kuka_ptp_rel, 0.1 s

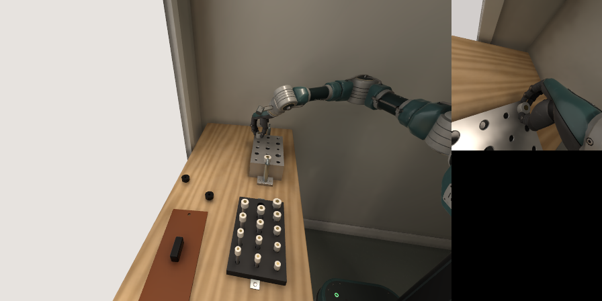R joints 90 71 -90 97 -126 81 -103, 567 -429 944, -1 -1 -100, 67 -74 0, 19, tips 15 29 124, 24 63 125, 6 64 125, -10 42 56, -22 42 51. Torso joints 640. Base. Camera 583 391 1439, 13 -80 -59, -99 -15 -1

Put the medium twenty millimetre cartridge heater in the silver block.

PTP_REL {A1 -0.03, A2 0.01, A3 -0.02, A4 -0.03, A5 0.00, A6 -0.06, A7 0.00}
GRIP(5.4)
SET_thumb({thumb_x -2.2, thumb_y -16.7, thumb_z 5.4})
SET_index({index_x 2.1, index_y 7.5, index_z 2.6})
SET_middle({middle_x 0.5, middle_y 8.1, middle_z 3.4})
